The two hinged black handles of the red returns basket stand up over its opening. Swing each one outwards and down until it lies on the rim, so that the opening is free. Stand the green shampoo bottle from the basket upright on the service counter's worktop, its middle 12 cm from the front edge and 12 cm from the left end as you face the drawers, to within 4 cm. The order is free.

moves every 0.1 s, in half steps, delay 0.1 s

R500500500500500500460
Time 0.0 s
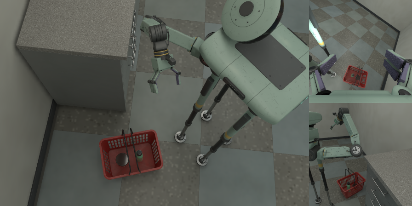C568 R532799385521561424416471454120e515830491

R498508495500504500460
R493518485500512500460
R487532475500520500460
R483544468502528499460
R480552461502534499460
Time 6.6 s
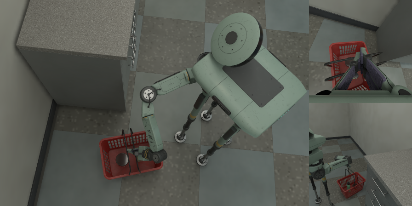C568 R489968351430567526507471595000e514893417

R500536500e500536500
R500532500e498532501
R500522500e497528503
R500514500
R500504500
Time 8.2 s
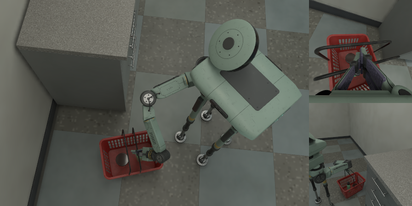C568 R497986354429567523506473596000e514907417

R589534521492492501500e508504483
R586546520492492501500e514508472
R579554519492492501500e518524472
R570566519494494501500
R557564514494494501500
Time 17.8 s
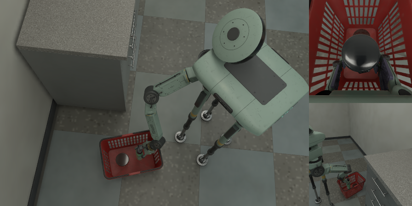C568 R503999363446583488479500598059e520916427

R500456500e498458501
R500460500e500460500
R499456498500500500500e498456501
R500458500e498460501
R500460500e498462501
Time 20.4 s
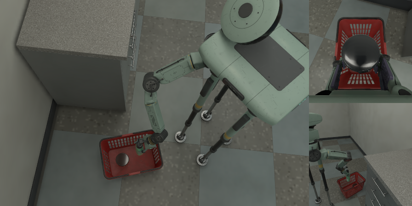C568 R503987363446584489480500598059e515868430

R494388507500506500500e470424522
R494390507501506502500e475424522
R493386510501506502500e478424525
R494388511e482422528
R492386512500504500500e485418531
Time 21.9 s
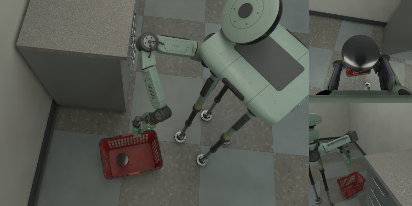C568 R498901372445584496492500600059e510812454

R491388513498506501500e507488545
R491388513e506494537
R490392516501504502500e509486529
R488392523501506502500
R486392528498506501500
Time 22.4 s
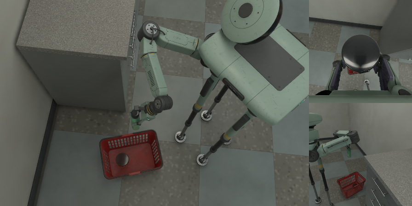C568 R496871376445584498496500600059e512808465

R484396533498506501500
R482400543501506502500
R479404551501506502500
R476410559498506501500
R474416569498506501500
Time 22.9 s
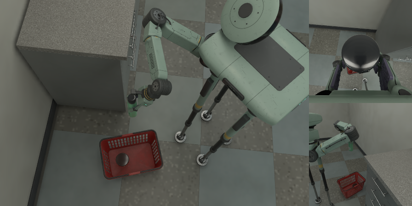C568 R492844387445584501501500600059e519797476

R471424577501506502500
R471434581503506501500e531496559
R468442589500506500500e531506563
R467452592500506500500e533508564
R467460596501506502500e535510563
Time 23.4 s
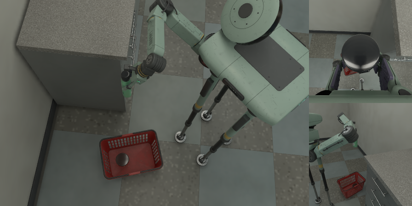C568 R484825408446584503506500600059e527795493

R466468599501506502500
R465474602501506502500
R466482599500506500500
R465484603500506500500e546510554
R465486602500504500500
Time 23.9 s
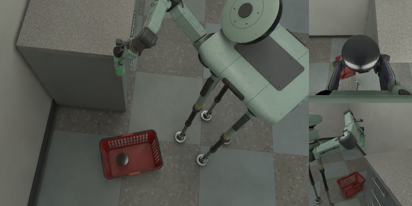C568 R473817438446584506512500599059e540800513

R466486601501504502500
R465486602501506502500
R465484603500506500500
R466486601500506500500
R466490601e521520523
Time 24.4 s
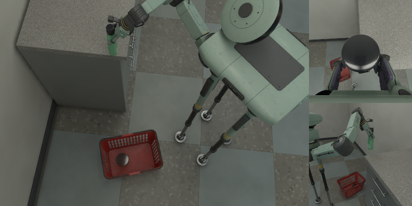C568 R463813466446584508516500599059e550804522

R466498601501504502500e519524522
R471516586500504500500
R479532564
R486546546501502502500
R490554535
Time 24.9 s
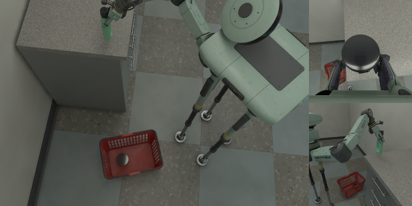C568 R456817488446584510519500598059e553810527

R494550520
R497536512
R500518504
hold
hold
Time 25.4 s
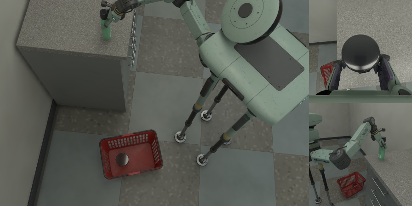C568 R454829494446583510519500598059e556817531

hold
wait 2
R502500499
R500504500
R500508500
R502508499
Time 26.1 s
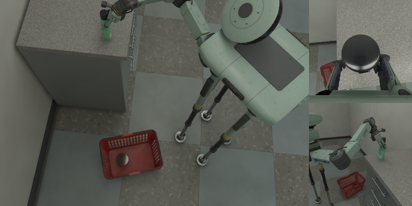C568 R454829494446583511520500598059e556817531

R502506499
R500498500
R500498500
hold
hold
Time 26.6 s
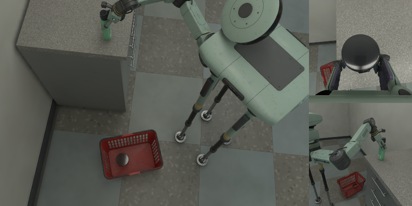C568 R454830493446583511519500598059e556817531

hold
hold
R500500500500500500522
hold
hold
hold
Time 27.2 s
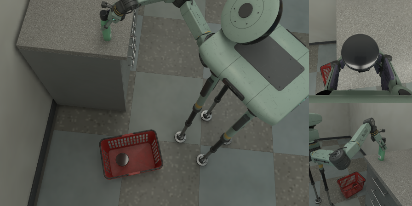C568 R454830493446583511519500598069e556817531

hold
hold
R502498499500500500539
R512490497
R526480495
R545468493
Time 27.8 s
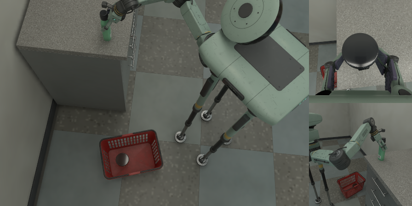C568 R455829493446583511520500598086e557817531

R560456488
R570450486
R576446483
R572450485
R562456487
